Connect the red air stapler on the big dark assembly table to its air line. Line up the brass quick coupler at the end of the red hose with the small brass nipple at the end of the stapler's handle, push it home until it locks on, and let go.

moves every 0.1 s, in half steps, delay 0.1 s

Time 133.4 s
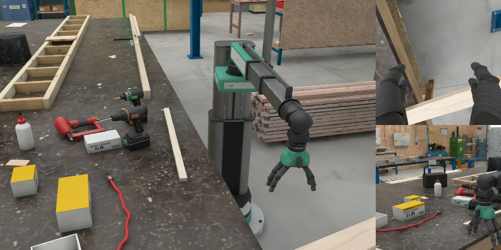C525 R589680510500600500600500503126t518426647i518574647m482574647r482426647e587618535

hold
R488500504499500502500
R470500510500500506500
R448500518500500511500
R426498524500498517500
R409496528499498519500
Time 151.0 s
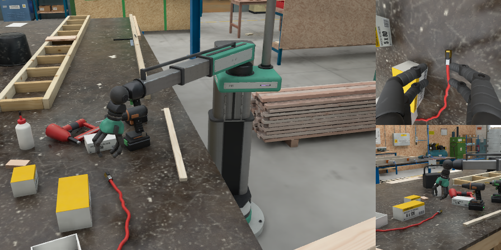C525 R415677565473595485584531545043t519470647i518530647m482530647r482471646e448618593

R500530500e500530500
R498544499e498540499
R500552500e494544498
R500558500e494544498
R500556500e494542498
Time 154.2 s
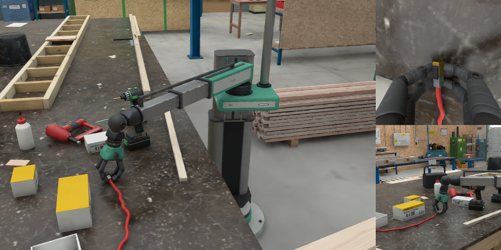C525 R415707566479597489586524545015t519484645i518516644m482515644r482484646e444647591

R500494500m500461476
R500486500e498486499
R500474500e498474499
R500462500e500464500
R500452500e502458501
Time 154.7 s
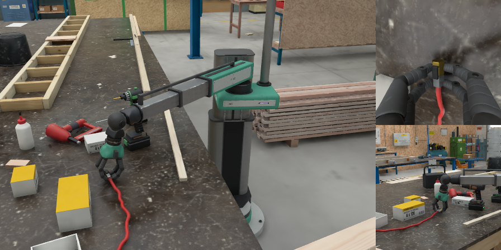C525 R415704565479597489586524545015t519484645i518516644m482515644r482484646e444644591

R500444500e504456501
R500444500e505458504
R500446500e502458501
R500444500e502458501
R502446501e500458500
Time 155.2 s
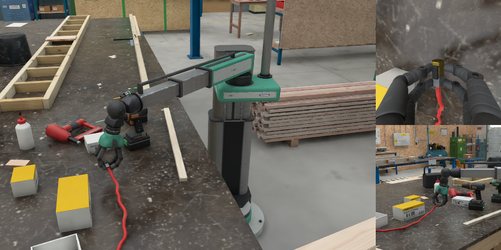C525 R414691565478597489586525545015t519484645i518516644m482515644r482484646e445631591

R502444501e502458501
R500446500e500458500
R500444500e500458500
R500446500e499458502
R500446500e500458500
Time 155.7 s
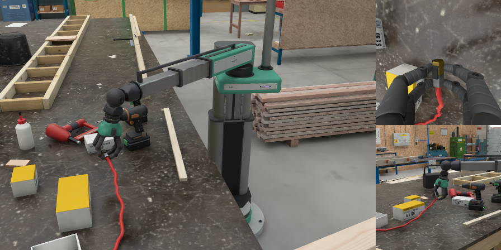C525 R415678565478597489586525545015t519484645i518516644m482515644r482484646e445619591

R500446500e499458502
R500444500e501458503
R500444500e499458502
R500450500e498458499
R500460500e494458498
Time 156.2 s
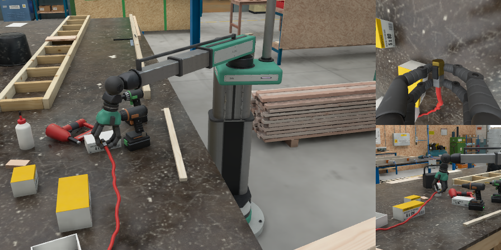C525 R415666565478597489586525545015t519484645i518516644m482515644r482484646e445606591

R500474500e494474498
hold
hold
hold
hold
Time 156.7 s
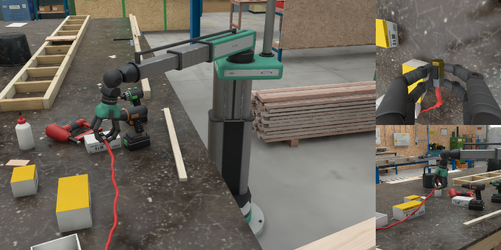C525 R415660565479597489586524545015t519484645i518516644m482515644r482484646e444600591

R503500499
R516502487502504494500
R533504472504510491500
R548506455505516487500
R563506443507520481500
R577506432509522478500
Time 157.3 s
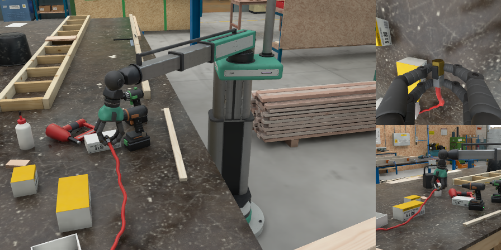C525 R423661558486599494592515537015t519484645i518516644m482515644r482484646e448600579

R583504426508524475500
R586500424507526473500
R584498424505526472500
R584496424504526474500
R586492424502526473500
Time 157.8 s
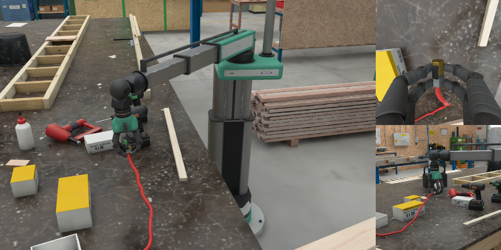C525 R445662539508600501598492517015t519484645i518516644m482515644r482484646e454600559

R585490426500526472500
R585486426500526472500
R585484426498526471500
R585482426496526473500
R582480429495526474500
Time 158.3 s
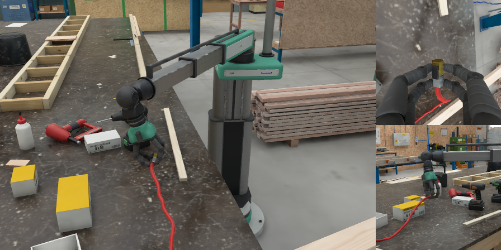C525 R470659518533594497594467492015t519484645i518516644m482515644r482484646e462600542

R583476427495524474500
R585474428493524474500
R584472430491526475500
R584470430491526475500
R581468431491526475500
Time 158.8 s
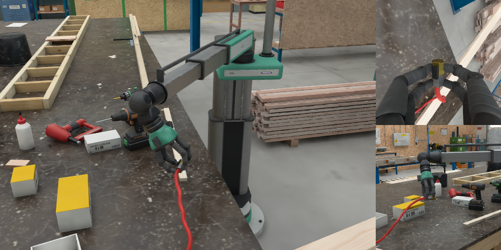C525 R494652497552583482579445473015t519484645i518516644m482515644r482484646e473600531

R582466429488526476500
R583464432485526477500
R582462434485524477500
R582460434485524479500
R583458432483524478500
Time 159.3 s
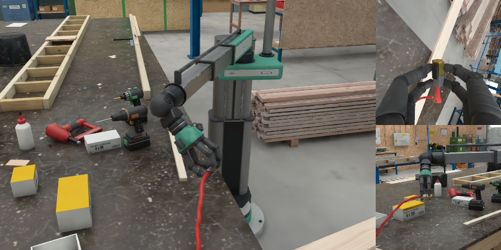C525 R518642477562567460556426463015t519484645i518516644m482515644r482484646e489600525

R582458434482524480500
R582456434481526482500
R582456434481526482500
R582454434481524482500
R582452434481524484500
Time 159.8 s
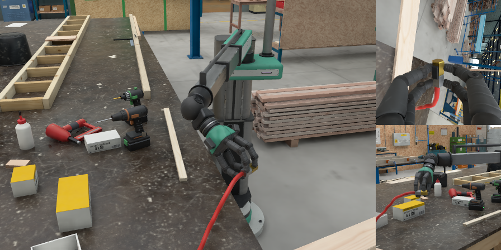C525 R541630457561547436533412466015t519484645i518516644m482515644r482483646e511600521

R582452436480524486500
R582450436478524485500
R582450434477524487500
R582452436478522489500
R575456442480520490500
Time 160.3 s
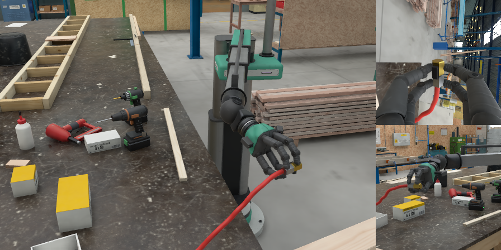C525 R564616438549525416512403478015t519484645i518516644m482515644r482483646e538600514

R563460450481518493500
R550468462485516494500
R537476472489512496500m500462477
R524482482493506497500
R517488490494502500500
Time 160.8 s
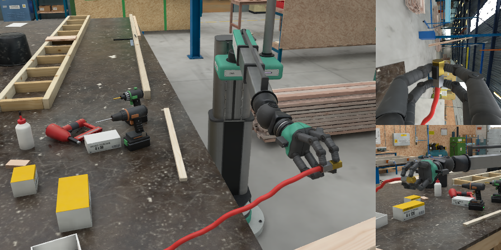C525 R579606425535509407503400491015t519484645i518516644m482515644r482483646e559600507

hold
hold
R500498500500500500500
hold
R502500501
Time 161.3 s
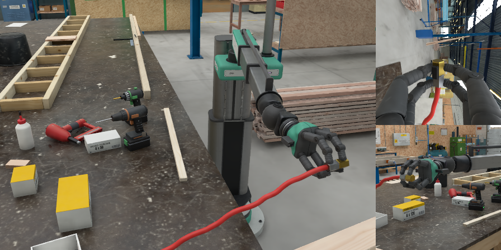C525 R581605423534507406502400493015t519484645i518516644m482515644r482483646e561600506

hold
hold
hold
hold
hold
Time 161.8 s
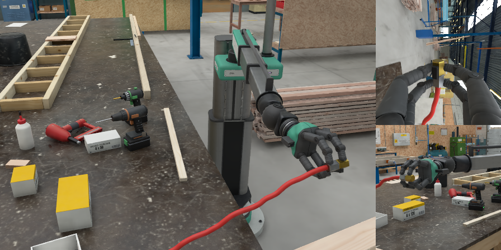C525 R581605423534507406502400493015t519484645i518516644m482515644r482483646e561600506

hold
hold
hold
hold
hold
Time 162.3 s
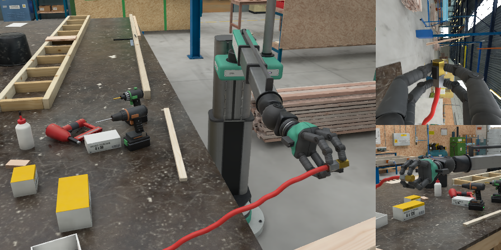C525 R581605423534507406502400493015t519484645i518516644m482515644r482483646e561600506

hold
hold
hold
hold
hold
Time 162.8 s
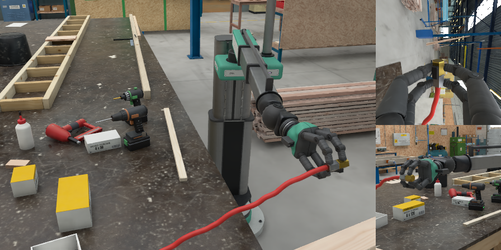C525 R581605423534507406502400493015t519484645i518516644m482515644r482483646e561600506

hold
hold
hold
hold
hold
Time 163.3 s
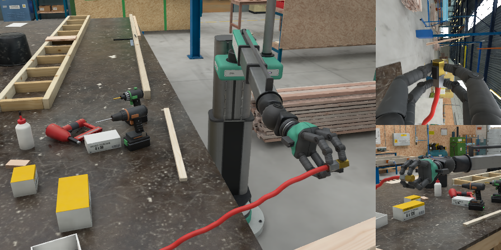C525 R581605423534507406502400493015t519484645i518516644m482515644r482483646e561600506

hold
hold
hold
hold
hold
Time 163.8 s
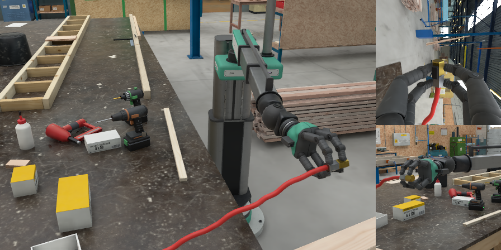C525 R581605423534507406502400493015t519484645i518516644m482515644r482483646e561600506

R510498523
R519498550
R512498582
R497498606
R480498626t499530482i501461476m501463478r501543471
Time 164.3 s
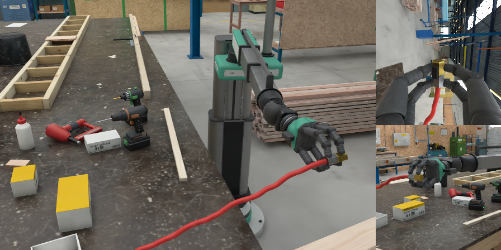C525 R583605433534507406502400493015t519484645i518516644m482515644r482483646e563600516

R469498636
R464498640
R460500639
R456500638
R456498638
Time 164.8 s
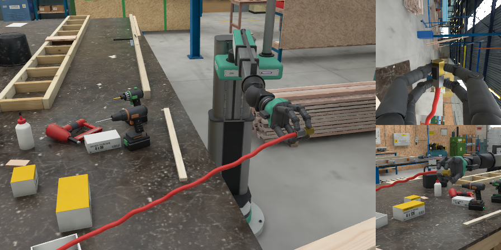C525 R574605469534507406502400493015t518484645i518515644m482515644r482483646e555600552

R452498638
R450500637
R447500634
R445500633
R443500632
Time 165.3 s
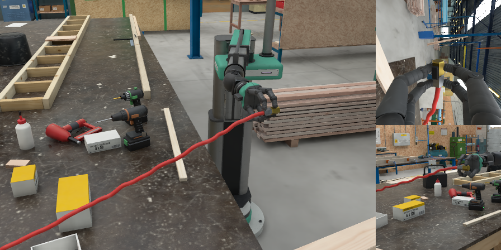C525 R559605506534507406502400493015t518484645i518515644m482515644r482483646e543600588

R441500632
R439502631502500501500
R435504631
R434504629501500503500
R433506626501500503500
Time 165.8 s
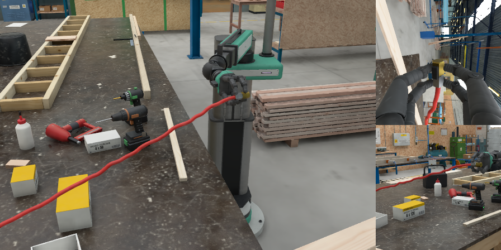C525 R541606542534508406502400492015t518484645i518515644m482515644r482483646e529600623

R429506625504498501500
R427506624504494501500
R423506622501494503500
R422504622501494503500
R420504621502494501500
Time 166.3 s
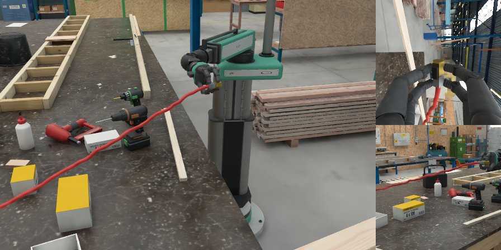C525 R518608578537511408504401489015t518484645i518516644m482515644r482483646e508600658

R419506618502494501500
R417506616503498503500
R414506614
R412504613502504501500
R408506612502506501500
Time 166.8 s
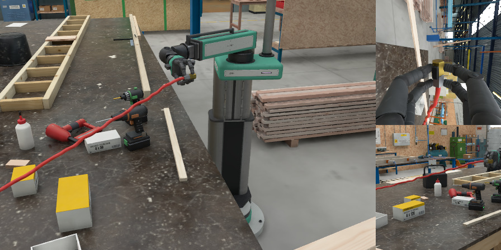C525 R496609607540514409505401487015t518484645i518516644m482515644r482483646e492600677

R407506609503506503500
R406506607501506503500
R403504603502506501500
R398504604502504501500
R397502601
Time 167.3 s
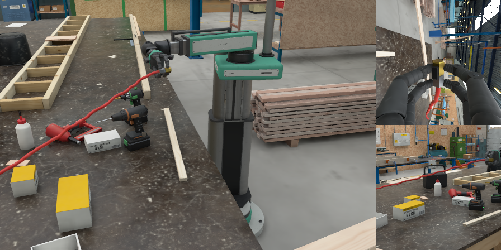C525 R469611635534517408505401484015t518484645i518516644m482515644r482484646e472600701

R396500599
R394500598
R391500596
R388500591
R387500590
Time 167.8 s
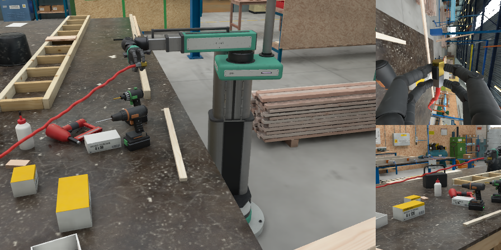C525 R439611661534517408505402484015t518484645i518516644m482515644r482484646e444600722

R385500590
R384498587499504502500
R383498583499508502500
R379498581500508500500
R378498579500508500500
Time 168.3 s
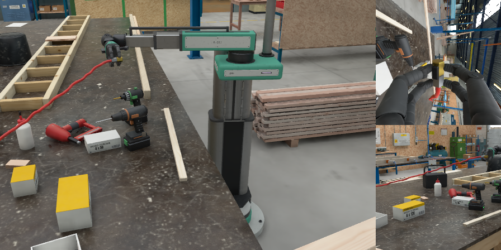C525 R407611684532517407505402483015t518484645i518516644m482515644r482484646e413600741

R375498575499510502500
R374498573499510502500
R373498570500510500500
R371500569500510500500
R370498567499510502500
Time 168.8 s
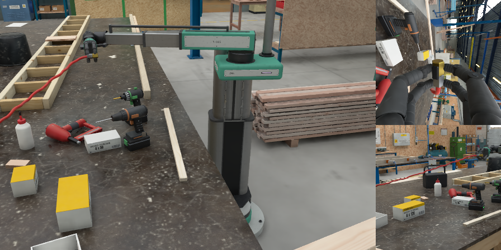C525 R372611703525517405504402483015t518484645i518516644m482515644r482484646e382600759

R370498562499510502500
R369498558500510500500
R380498553500508500500
R395498547499506502500
R419498537
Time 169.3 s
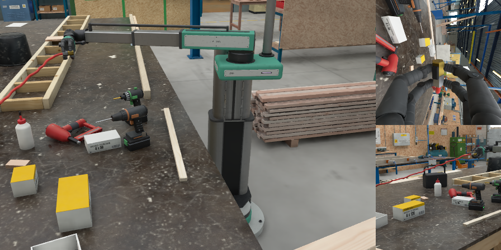C525 R337611718519518403503402483015t518484645i518516644m482515644r482484646e350600774

R441498528
R461498521
R474498516
R487498510
hold
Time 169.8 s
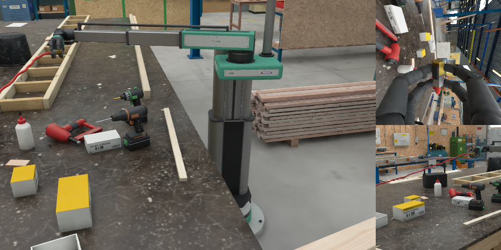C525 R322611724518518403503402483015t518484645i518516644m482515644r482484646e336600779

hold
R502498507
hold
hold
hold
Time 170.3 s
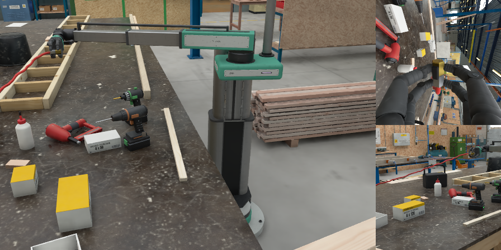C525 R322611724518518403503402483015t518484645i518516644m482515644r482484646e335600779

hold
hold
hold
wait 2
R502512505506506502500
R504528501514512503500
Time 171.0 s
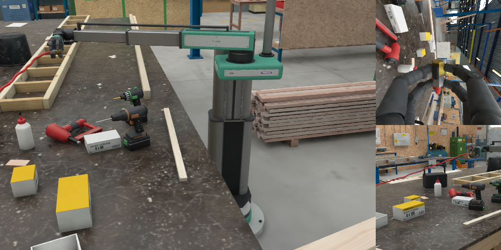C525 R322613724517520403503402481015t518484645i518516644m482515644r482484646e336600779

R507544498521516506500
R508558497529520507500
R509568495536524508500
R511572494539526505500t501530483i499461476m499462477
R512572492542528504500
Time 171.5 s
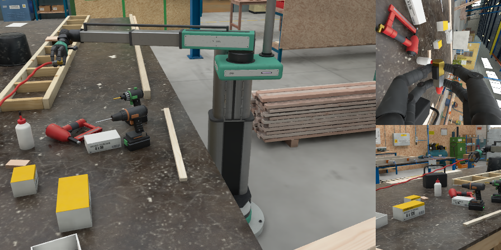C525 R323627722501543410503410457015t518484645i518516644m482515644r482484646e346600775

R510570491542528504500
R510566491542528502500
R509562488541530499500
R509556488540530497500
R509552488541528495500
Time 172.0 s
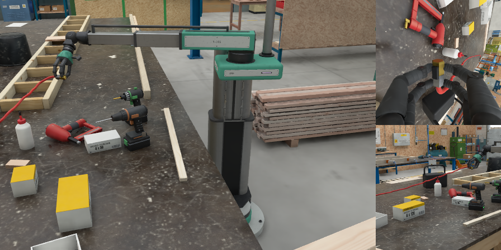C525 R325646719481574435488433427015t519484645i518516644m482515644r482484646e360600759

R509546488542528493500
R507540488540528492500
R506530490533526492500
R506524491529524492500
R505516493523520492500
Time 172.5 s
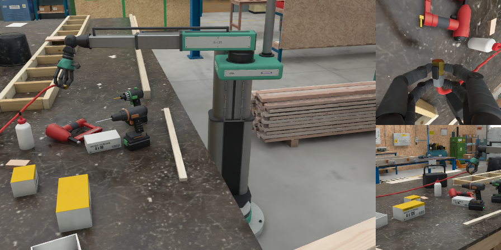C525 R327657716476592470464463414015t519484645i518516644m482515644r482484646e366600737

R504510495517514494500
R503506497510508496500
R503502499505506498500
R502500501503504499500
hold
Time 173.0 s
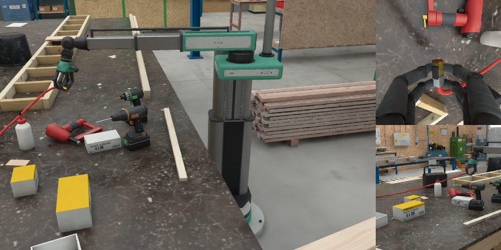C525 R327660715478596484455475414015t519484645i518516644m482515644r482484646e366600727

hold
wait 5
R500500500
R500506500e503508499
R502518501e503520499
R501532503e504532500
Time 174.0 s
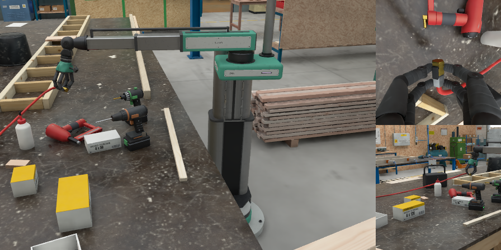C525 R327660715479596484455476414015t519484645i518516644m482515644r482484646e365601726

R499542502e501540498
R500550500e500544496
R502556501e498542495
R501556503e500542496
R499552502e501542498
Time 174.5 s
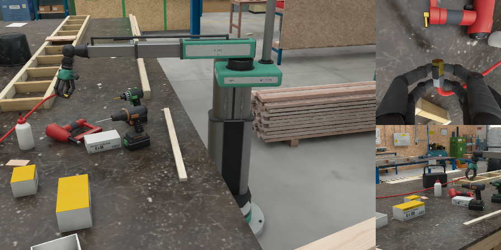C525 R327672715480597485455477414015t519484645i518516644m482515644r482484646e365612726

R500554500499502504500e501542496
R502552501e503542497
R502554501e501542498
R500552500e500542500
R500552500e500542500
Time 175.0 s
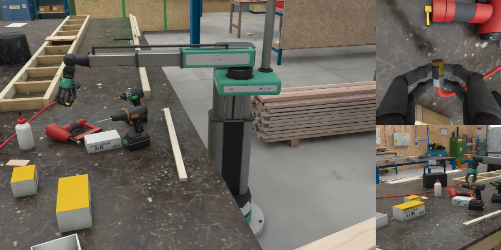C525 R328684715479597485454477414015t519484645i518516644m482515644r482484646e365624726

R500552500e500542500
R501552503e500542500
R499552502e500542500
R500546500e502542501
R500534500e506538502
